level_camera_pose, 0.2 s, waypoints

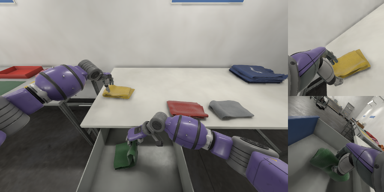R -51 544 235, -7 100 0, -100 -7 0, 7, tips 17 37 123, 24 60 125, 6 59 124, -10 43 56. L -227 366 530, 0 99 14, -1 14 -99, 54, tips 15 -12 124, 24 -81 125, 6 -82 126, -10 -40 66. Base. Head 0 40. Camera 1289, 0 65 76, 100 0 0
R487636309493600500400493500007t500500500i500500500m500500500r500500500 L443592382500599514499514401054t500500500i500500500m500500500r500500500 B500500500 E500500

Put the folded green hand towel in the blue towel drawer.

R496642309495600500400495500000t501517494i498488496m500491496 Lm500500499r500500499 E502500
